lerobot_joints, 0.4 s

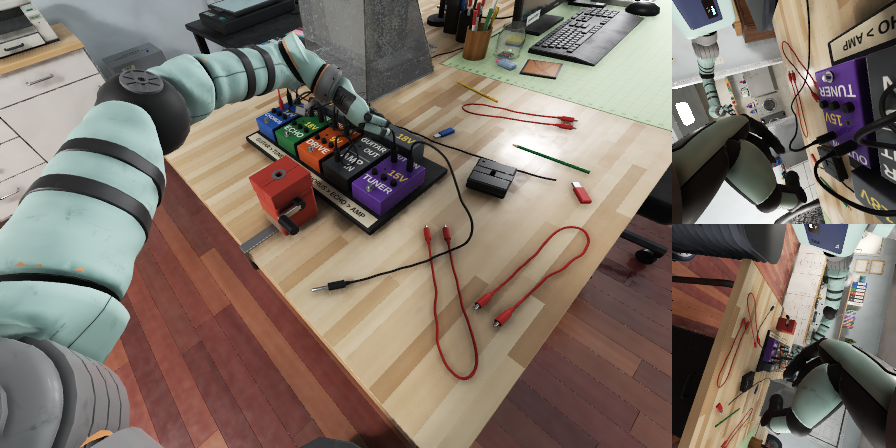R joints 94 125 -80 113 -35 67 28, 442 -366 270, 73 23 -65, -30 95 0, 14, tips 14 21 90, 14 58 92, 5 37 62. L joints 99 58 -101 48 -27 89 -11, 676 220 154, 59 -56 -58, 69 73 0, 14, tips 14 -20 91, 14 -58 92, 5 -36 63. Torso joints 165. Base. Head 28 38. Camera 188 39 484, 53 36 -76, 45 -89 -11
{"right_j1.pos": 93.7, "right_j2.pos": 124.6, "right_j3.pos": -79.5, "right_j4.pos": 113.0, "right_j5.pos": -34.9, "right_j6.pos": 67.3, "right_j7.pos": 28.1, "right_grip.pos": 17, "right_thumb_x.pos": 14.2, "right_thumb_y.pos": 20.7, "right_thumb_z.pos": 90.2, "right_index_x.pos": 14.1, "right_index_y.pos": 57.8, "right_index_z.pos": 91.7, "right_middle_x.pos": 5.0, "right_middle_y.pos": 36.6, "right_middle_z.pos": 62.4, "left_j1.pos": 99.3, "left_j2.pos": 58.2, "left_j3.pos": -100.8, "left_j4.pos": 48.0, "left_j5.pos": -27.1, "left_j6.pos": 88.6, "left_j7.pos": -10.8, "left_grip.pos": 17, "left_thumb_x.pos": 13.8, "left_thumb_y.pos": -20.5, "left_thumb_z.pos": 90.9, "left_index_x.pos": 14.2, "left_index_y.pos": -58.0, "left_index_z.pos": 91.8, "left_middle_x.pos": 4.7, "left_middle_y.pos": -36.2, "left_middle_z.pos": 62.8, "t1.pos": 164.8, "forward.pos": 0.0, "left.pos": 0.0, "turn_left.pos": 0.0, "pan.pos": 27.6, "tilt.pos": 38.2}

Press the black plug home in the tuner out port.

{"right_j1.pos": 93.7, "right_j2.pos": 124.6, "right_j3.pos": -79.5, "right_j4.pos": 113.0, "right_j5.pos": -34.9, "right_j6.pos": 67.2, "right_j7.pos": 28.1, "right_grip.pos": 17, "right_thumb_x.pos": 14.1, "right_thumb_y.pos": 20.6, "right_thumb_z.pos": 90.5, "right_index_x.pos": 14.2, "right_index_y.pos": 58.1, "right_index_z.pos": 92.0, "right_middle_x.pos": 5.0, "right_middle_y.pos": 36.6, "right_middle_z.pos": 62.4, "left_j1.pos": 97.2, "left_j2.pos": 56.5, "left_j3.pos": -100.2, "left_j4.pos": 46.3, "left_j5.pos": -26.9, "left_j6.pos": 88.2, "left_j7.pos": -12.2, "left_grip.pos": 17, "left_thumb_x.pos": 13.9, "left_thumb_y.pos": -20.2, "left_thumb_z.pos": 90.9, "left_index_x.pos": 14.2, "left_index_y.pos": -57.8, "left_index_z.pos": 91.8, "left_middle_x.pos": 4.7, "left_middle_y.pos": -36.3, "left_middle_z.pos": 62.9, "t1.pos": 164.8, "forward.pos": 0.0, "left.pos": -0.1, "turn_left.pos": 0.0, "pan.pos": 27.6, "tilt.pos": 38.3}
